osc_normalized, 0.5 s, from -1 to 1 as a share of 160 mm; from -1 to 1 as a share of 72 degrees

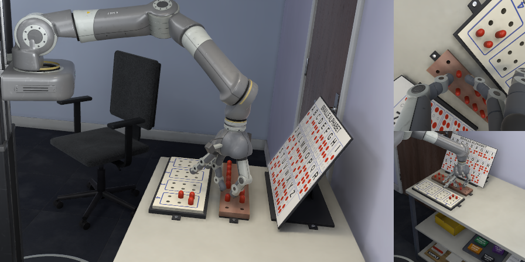R 590 -369 884, 0 0 -100, -44 90 0, 24, tips 0 -25 176, 30 122 159, 0 22 179, -30 125 157. Camera 199 -1419 1426, 25 91 -32, 97 -24 7

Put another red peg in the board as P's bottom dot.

[0.004, 0.000, -0.085, 0.000, 0.000, 0.000, 0.68, 0.000, 0.000, 0.000, 0.000, 0.000, 0.000, 0.000, 0.000, 0.000, 0.000, 0.000, 0.000]
